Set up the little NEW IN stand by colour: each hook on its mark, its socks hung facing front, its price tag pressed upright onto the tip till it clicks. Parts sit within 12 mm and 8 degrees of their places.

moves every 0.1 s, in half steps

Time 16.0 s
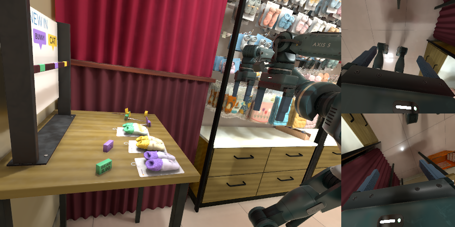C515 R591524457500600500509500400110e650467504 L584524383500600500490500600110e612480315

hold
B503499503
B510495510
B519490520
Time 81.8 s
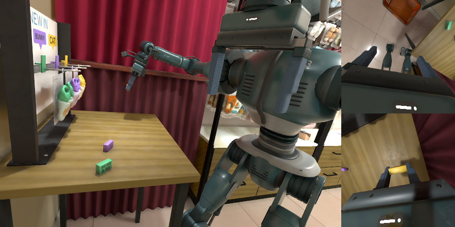C515 R451530462466594492480501598041e533494509 L532506316500600500438500578110e596465279

R440442437502488498500
R440442437500488498500
R438444437500490498500
R439448441500490498500
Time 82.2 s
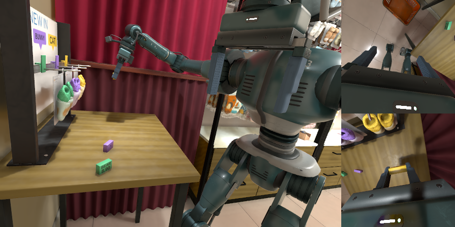C515 R438518448469595490472501596041e512493499 L532506316500600500438500578110e596465279

R437456447500492500500
R437466457500494500500
R444480470
R453488481
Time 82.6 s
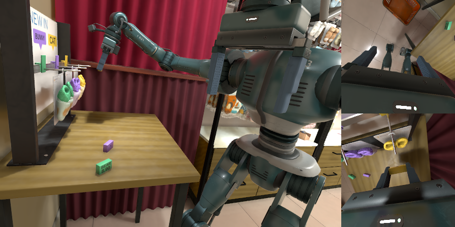C515 R425511439471595488468502595041e498492485 L532507316500600500438500578110e596465279

R473496493
R488498497
hold
hold
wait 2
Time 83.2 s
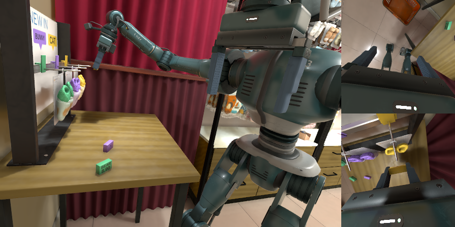C515 R422511438470595488468501595041e495492482 L532506316500600500438500578110e596465279

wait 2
R492502499502500502500
R484502500
R481502496
R481502494
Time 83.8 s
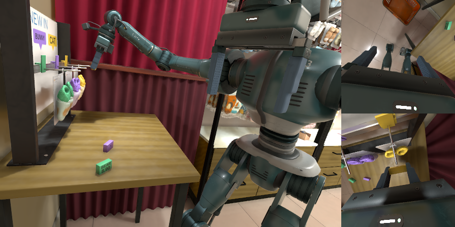C515 R419511438469595489468500595041e494492480 L532506316500600500438500578110e596465279

R481502494
R481502494
hold
hold
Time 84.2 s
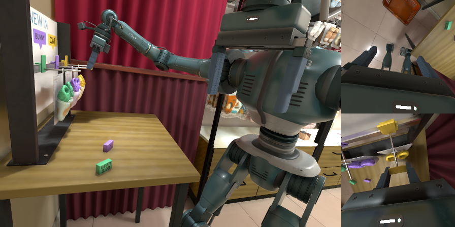C515 R416511437470595489468500595041e492492478 L532506316500600500438500578110e596465279

hold
R496500498500500502500
R494502499
R487504495
R483506494
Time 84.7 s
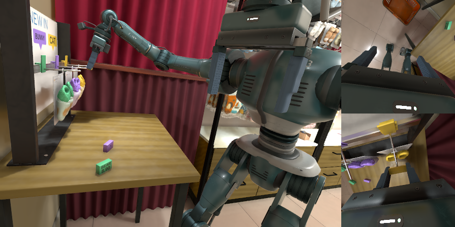C515 R416511437470595490468500595041e491492477 L532506316500600500438500578110e596465280

R477508493
R475510493
hold
hold
R477510493
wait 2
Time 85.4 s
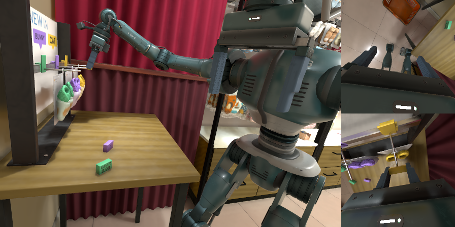C515 R416511437471595490468500595041e491492476 L533506316500600500438500578110e596465280

R483508494
R490504497
R494504499
R498502498
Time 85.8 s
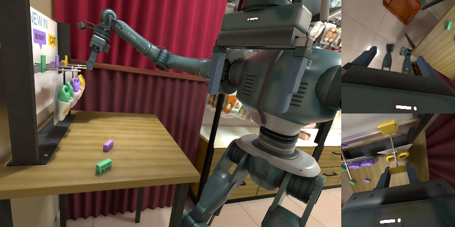C515 R416511437470595490468500595041e491492477 L532506316500600500438500578110e596465279

R500500500
R502500500
hold
R502498500
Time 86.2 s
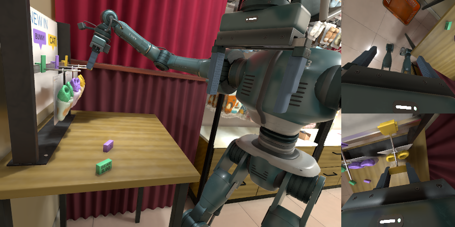C515 R416511437469594490468500595041e492492478 L532506316500600500438500578110e596465279

hold
hold
R500498500500500500517
R498498500
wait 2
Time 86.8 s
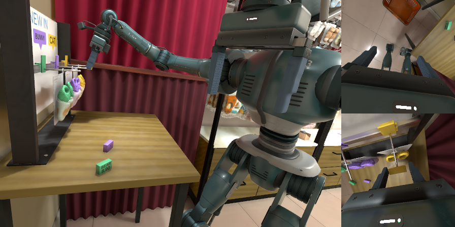C515 R416511437469595490468500595058e492492478 L532506316500600500438500578110e596465280

hold
hold
hold
R525484507
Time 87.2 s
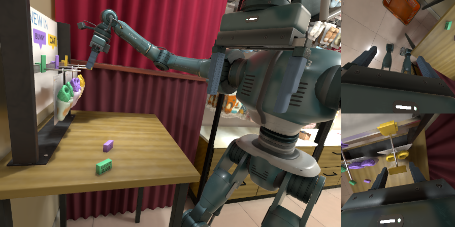C515 R416511437469595490468500595058e492492478 L532507316500600500438500578110e596465279

R554472514
R578478515500490498500
R589498506502478496507
R579520487503464492500
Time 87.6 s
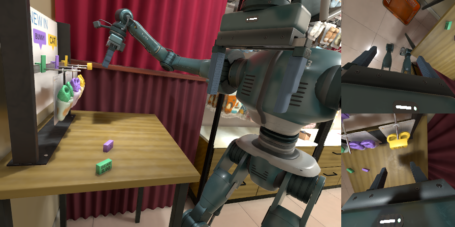C515 R434508440471595488458499591065e499492487 L532506316500600500438500578110e596465279

R565534470505450489500
R556540461507442489500
R554540461507442489500
R552538462509442489500
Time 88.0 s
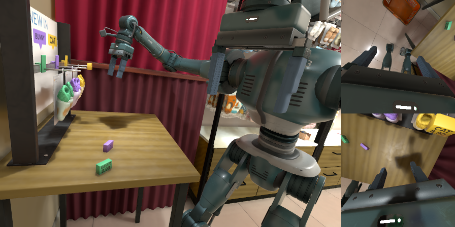C515 R446517432485598484424499565065e502493491 L532506316500600500438500578110e596465279

R550538462509444491500
R548538460509444493500
R544538461509442495500
R537538459509442495500
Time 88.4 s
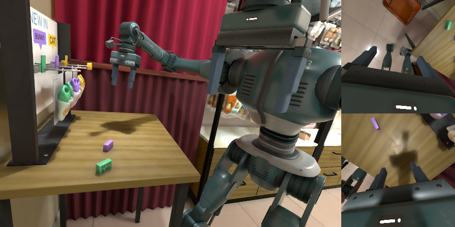C515 R457525423496599488403499526065e501494489 L532506316500600500438500578110e596465279

R531538458508444497500
R527538457508444499500e479500478 Le502500500
R521538455508442499500
R514536452506442501500
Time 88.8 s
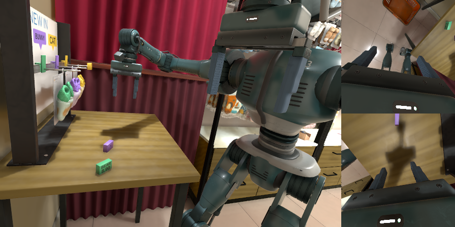C515 R462534414501600494402500482065e496494484 L532506316500600500438500578110e596465280

R510540452504444502500
R506540451504444502500
R500538448504442502500
R496538446502442502500
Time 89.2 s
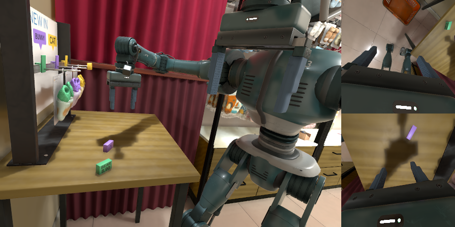C515 R463541404501600497416500447065e490497475 L532506316500600500438500578110e596465280

R491538445502442502500
R489538445502442502500
R487540443500442502500
R487540443500444502500
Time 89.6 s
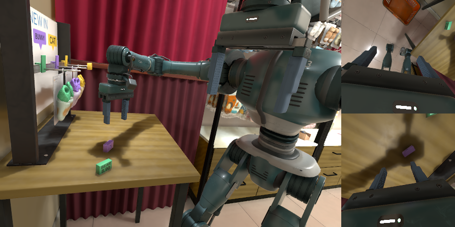C515 R461551390501600499452500412065e484500463 L532506316500600500438500578110e596465280

R487536445500444502500
R491528457500454502500
R494522468500466502500
R496514480500480500500e493496479
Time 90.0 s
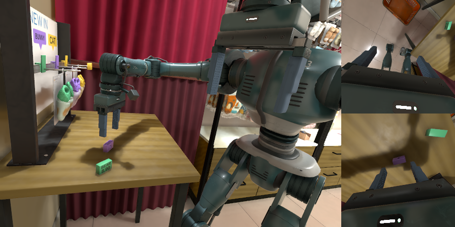C515 R460557381500600500481500402065e481503454 L532506316500600500438500578110e596465280

R497506492500492500500e497494490
R500500498
hold
R500500500
R500500500500500500500
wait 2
